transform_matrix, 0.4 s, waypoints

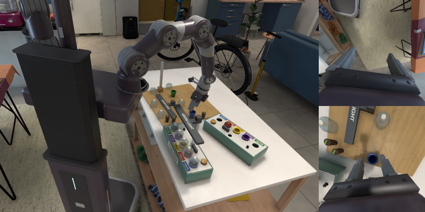R 346 -454 88, 11 21 -97, 89 -46 0, 49. L 337 462 295, 0 0 -100, 0 100 0, 94. Base. Camera -691 -436 803, 80 14 -58, 21 -97 6
right matrix: 0.443 0.890 0.111 0.346 0.864 -0.457 0.210 -0.454 0.237 0.003 -0.971 0.088; gripper: 0.049
left matrix: -1.000 0.000 -0.002 0.337 0.000 1.000 0.000 0.462 0.002 0.000 -1.000 0.295; gripper: 0.094
base: 0.000 0.000 0.000

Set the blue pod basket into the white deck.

right matrix: 0.442 0.890 0.112 0.347 0.865 -0.456 0.209 -0.455 0.237 0.004 -0.971 0.056
left matrix: -1.000 0.000 -0.001 0.337 0.000 1.000 0.000 0.462 0.001 0.000 -1.000 0.295
